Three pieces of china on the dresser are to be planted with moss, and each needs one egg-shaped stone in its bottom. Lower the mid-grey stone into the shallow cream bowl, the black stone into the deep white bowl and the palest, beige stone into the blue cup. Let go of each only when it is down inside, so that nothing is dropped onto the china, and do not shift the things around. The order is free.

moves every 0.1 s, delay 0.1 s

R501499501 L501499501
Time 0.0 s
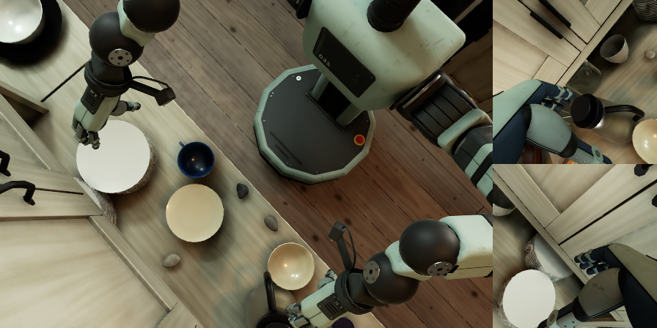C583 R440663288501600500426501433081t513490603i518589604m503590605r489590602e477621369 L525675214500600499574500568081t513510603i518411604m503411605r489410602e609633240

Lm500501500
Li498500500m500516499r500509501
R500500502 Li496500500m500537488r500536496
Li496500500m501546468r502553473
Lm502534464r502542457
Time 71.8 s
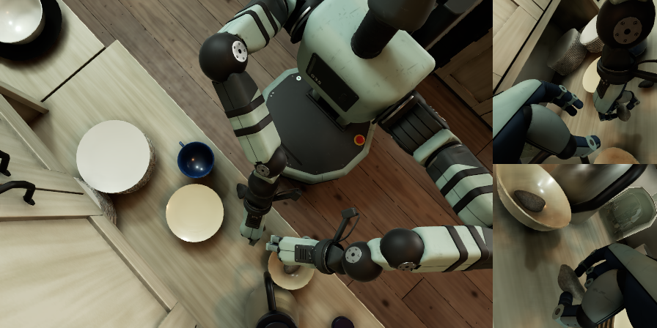C583 R502750240498600497475496403015t514520590i514558592m505538554r492535549e485670323 L518712234489599504599511497040t513487604i520435606m505435605r492466555e616674235

R495489507492504484500 L489499509500505503500
R496489506492504484500e471512521 L490499509500506503500
R495489506492504484500e472514521 L490499509500506503500
R494490507492504484500t499501500r500501499e474515521 L488499509500505503500
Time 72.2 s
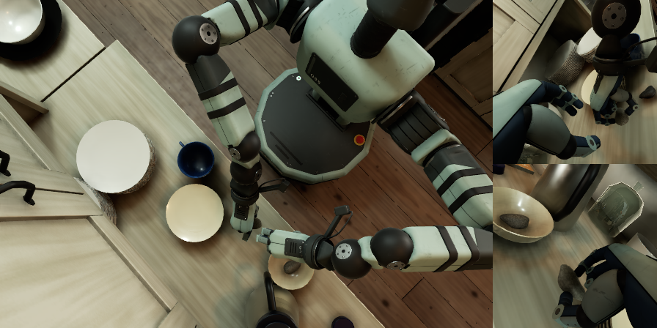C583 R500745243523596483466491406015t514520590i514558592m505538554r492535549e470674335 L512712238486599505598515487040t513487604i520435606m505435605r492466555e612673234

R495489507491504485500 L488499509500505503500
R495489507492504485500 L489499510500505503500
R495489506492503484500 L489499509500505503500
R496489506492503484500 L489499509500505503500
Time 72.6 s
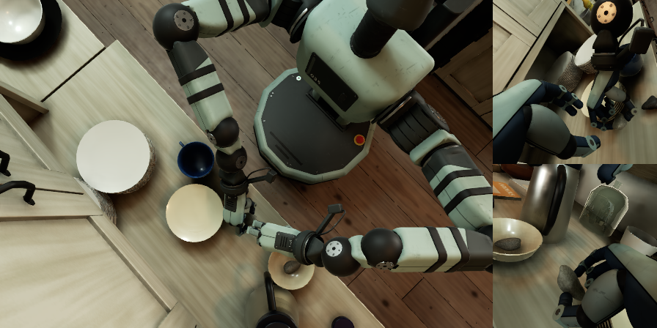C583 R498741244540587471460488409016t514519591i514558592m505538554r492536548e462678342 L508712241482598506596519481040t513487604i520435606m505435605r492466555e610673233

R495491506492504484500 L489500509500505502500
R496491506492504484500 L490500508500505502500
R495490507491504484500 L490501508500505502500
R495490507491504485500 L491501507500504502500
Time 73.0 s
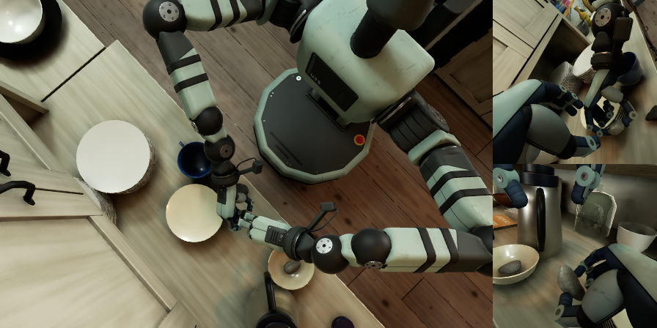C583 R497737246557571459452488413016t514519591i514558592m505538554r492536548e455685351 L503712244480598508594522474040t513487604i520435606m505435605r492466555e606673232

R496490506492504485500 L492502507499504502500
R496490506492503484500 L493503506499504502500
R496491506492503485500 L494504505500503502500
R496492505493504487500 L494505505500503501500
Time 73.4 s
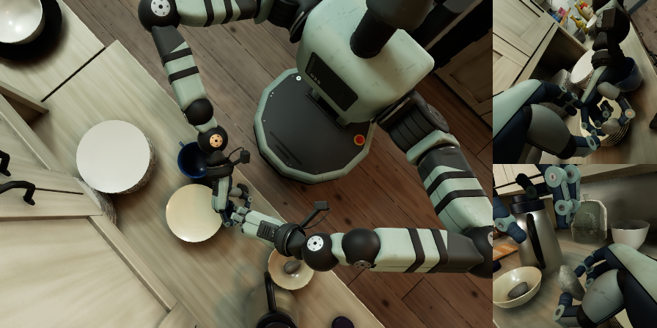C583 R495732248570548447444490418016t513519591i514558592m505538554r492536548e450696359 L499713247477597509591524467040t513487604i520435606m505435605r492466555e602673232

R498494504495503490500e496517507 L495505505500503501500
R499495503496502493500 L495504505
R499497502497501496500 L496503504500501501500
L498502503499502500500
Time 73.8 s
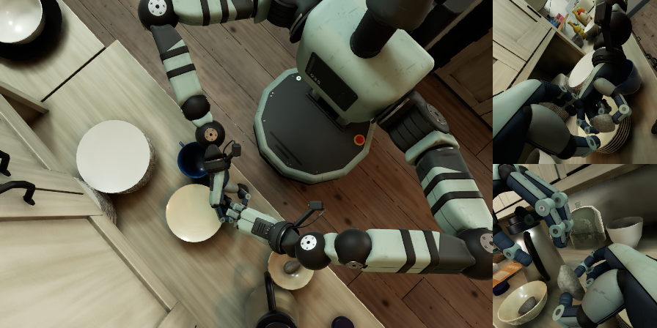C583 R494729249573534441439492421016t513519591i514558592m505538554r492536548e449701362 L496715249476597510590526464040t513487604i520435606m505435605r492466555e600673231

L500501502
L500500501500500500500
hold
hold
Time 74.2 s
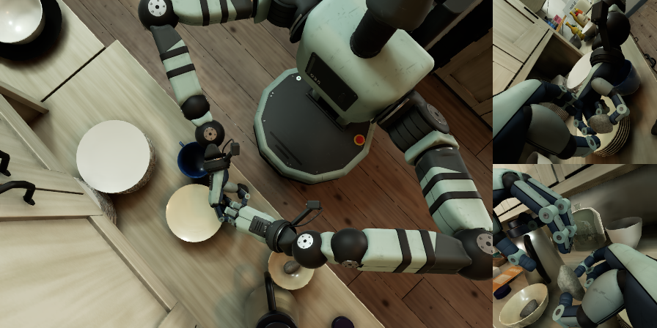C583 R494729249573533440439492421016t513519591i514558592m505538554r492536548e449701362 L495716249477597510589525463040t513487604i520435606m505435605r492466555e599673231

hold
hold
R502499501
R502500501
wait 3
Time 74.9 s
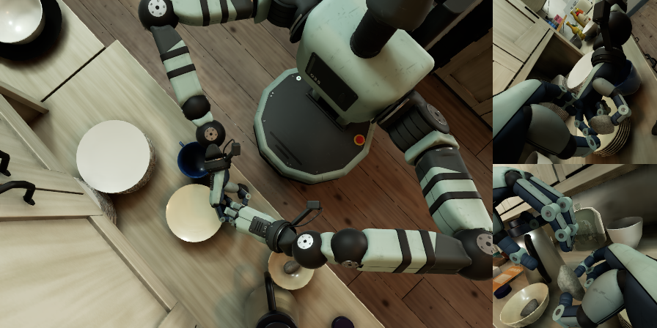C583 R494729249573533441439492421016t513519591i514558592m505538554r492536548e449701362 L495716249476597510589525463040t513487604i520435606m505435605r492466555e599673231

L497508504
L493517506
L492519506
L495517504
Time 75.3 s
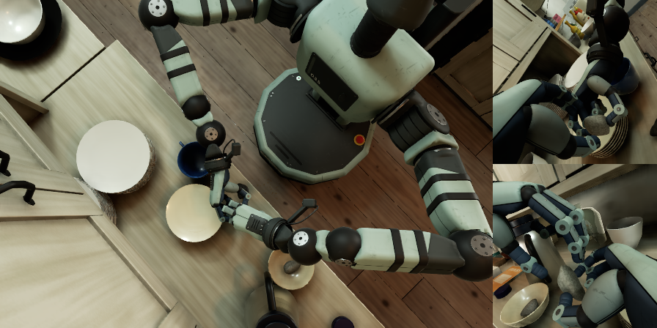C583 R494729249573533441439492421016t513519591i514558592m505538554r492536548e449701362 L493721250477597510589525463040t513487604i520435606m505435605r492466555e597674230

L498510502
hold
hold
Lt500498500i500502500m500502500
Lt500495500i500506500m500505500
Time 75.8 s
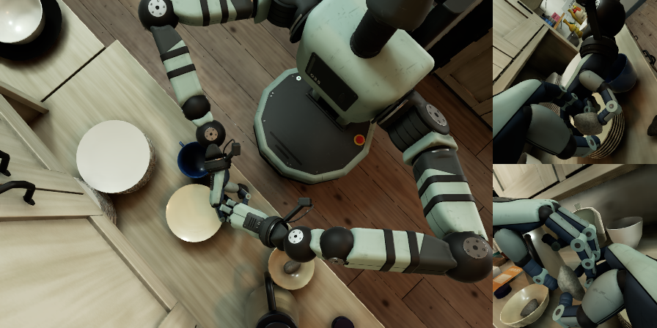C583 R494729249573533441439492421016t513519591i514558592m505538554r492536548e449701362 L492724251476597510589526463040t513487604i520435606m505435605r492466555e595675230

Lm500505500
Lt500496500i500506500m500505500
Lt500496500i500506500m500505500
Lt500496500i500506500m500505500
